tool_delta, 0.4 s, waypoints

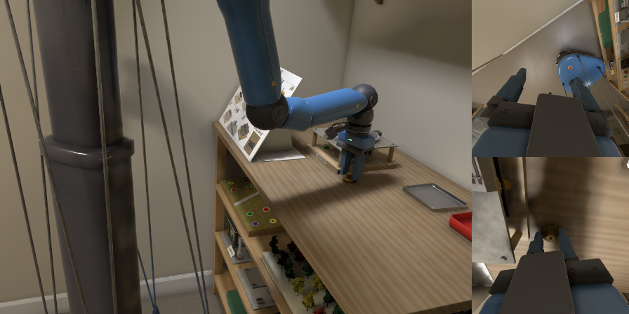R 351 483 1051, 0 100 0, 54 0 -84, 33. L -478 393 1318, 0 100 0, 92 0 -40, 94. Base. Camera 1367, 1 39 92, 100 -4 0

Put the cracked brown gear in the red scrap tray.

R500500500500500500467 L500500500 B500500500
